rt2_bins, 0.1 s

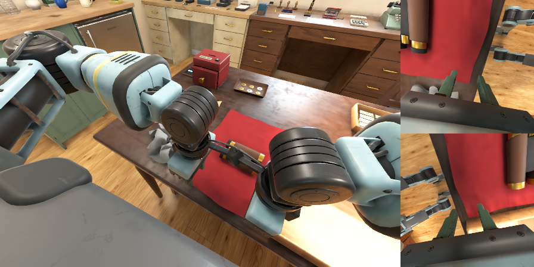R 347 -41 58, 0 1 -100, 99 -12 0, 45. L 370 118 55, 0 0 -100, -99 12 0, 45. Base. Head 25 50. Camera 219 33 425, 58 27 -77, 42 -91 0

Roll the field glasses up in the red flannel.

0 129 128 125 128 128 128 152 129 128 125 128 128 128 150 128 128 128 128 128
